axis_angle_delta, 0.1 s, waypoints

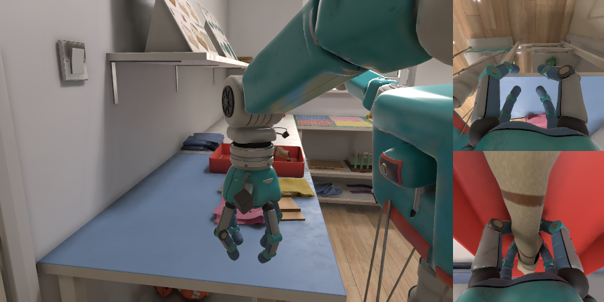R 434 -622 39, 19 -1 -98, 73 67 14, 25, tips 0 -18 121, 14 0 120, 0 20 123, -21 0 124. L 424 224 120, -1 1 -100, 74 67 0, 43, tips 0 29 123, 28 0 123, 0 -28 123, -28 0 123. Base. Camera 405 646 371, 12 -96 -24, -99 -13 0

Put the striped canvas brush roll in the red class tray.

right position: 0.0 -1.1 -0.5; rotation: -0.53 0.85 -0.01 0.8; gripper: 1.0; thumb: 0.0 0.4 -0.2; index: -0.9 0.0 -0.4; middle: 0.0 -1.7 -0.8; ring: 1.7 0.0 -0.8
left position: 0.0 0.1 0.0; rotation: 0.40 -0.26 0.88 0.5; gripper: 4.4; thumb: 0.0 0.1 0.0; index: 0.0 0.0 0.0; middle: 0.0 -0.1 0.0; ring: 0.0 0.0 0.0
base: 0.0 0.0 0.0
